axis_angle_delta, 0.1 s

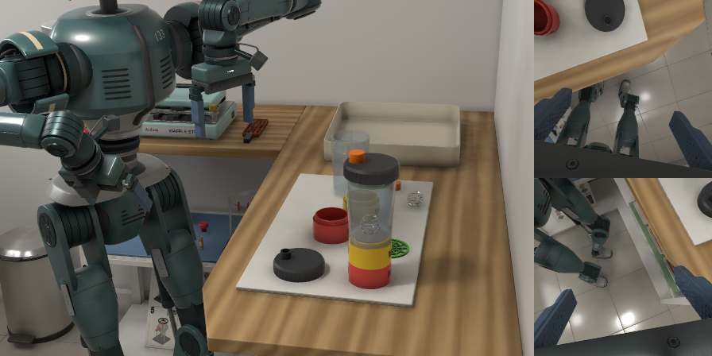R 359 -229 202, -19 55 -81, 92 39 5, 110. L 417 -13 310, 0 0 -100, 0 -100 0, 110. Base. Camera 1564 -962 799, -68 63 -38, 68 73 -3

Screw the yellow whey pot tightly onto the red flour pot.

right position: 0.0 0.3 0.0; rotation: -0.79 0.52 -0.32 2.5
left position: 0.0 0.0 0.0
base: 0.0 0.0 0.0
